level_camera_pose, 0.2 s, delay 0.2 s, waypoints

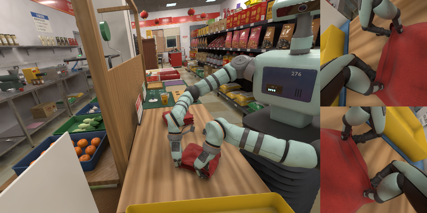R 33 499 532, 4 97 22, -19 23 -96, 2, tips 13 26 105, 17 39 105, 6 41 105. L 127 499 466, 21 97 10, 87 -23 44, 1, tips 13 -27 105, 17 -41 105, 4 -39 106. Base. Camera 1333, -4 37 93, 99 10 0
R508625383504597522481523404002t500500500i500500500m500500500 L532625367521597510587477544001t500500500i500500500m500500500 B500500500

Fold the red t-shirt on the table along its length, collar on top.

R508623384503598521481521404000t503527489i498484491m498492496 L532623367516598508588482544000t502473488i499515492m500509494
